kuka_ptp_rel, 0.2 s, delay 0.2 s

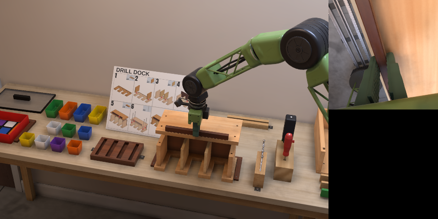R joints -13 36 94 -3 49 -25, 873 183 199, 3 -4 -100, 65 -76 5, 13. Torso joints 614. Base. Camera -250 1138 1224, 69 -49 -53, -58 -82 1

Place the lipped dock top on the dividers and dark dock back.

PTP_REL {A1 -0.04, A2 0.65, A3 0.52, A4 -0.09, A5 -1.17, A6 0.18}
GRIP(0.3)
